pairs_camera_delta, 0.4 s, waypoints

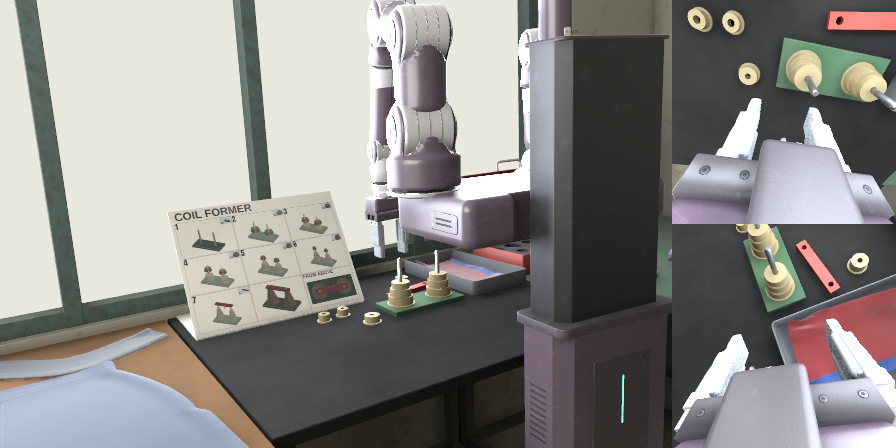R 375 21 1468, -59 80 -8, -30 -13 94, 93. L 124 57 1332, 8 98 20, 87 -16 46, 52. Base. Camera 460, -7 -98 -18

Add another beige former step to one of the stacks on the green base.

R: position x=+0 y=+0 z=+0 rotation rx=+0.2 ry=+0.1 rz=-0.4 | L: position x=-45 y=+41 z=-29 rotation rx=-0.9 ry=-0.7 rz=+1.1 | base forward=+0 left=+0 turn_left=+0.0
